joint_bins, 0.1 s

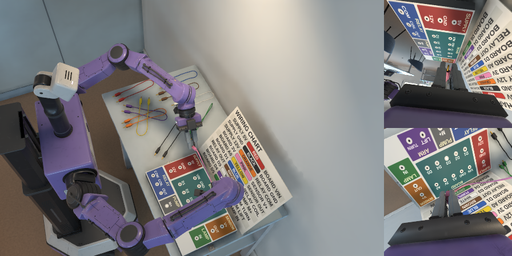R joints 133 59 58 75 -13 -121 62, 528 -383 171, -1 30 -95, 11 95 29, 10. L joints 116 9 81 72 -23 -68 -14, 512 -160 193, -1 -67 -74, 100 1 -3, 15. Torso joints 554. Base. Camera 206 -811 1454, 22 49 -84, 95 -32 6

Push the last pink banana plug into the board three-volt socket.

125 128 125 126 112 133 119 0 125 111 129 103 132 120 125 1 128 128 128 128
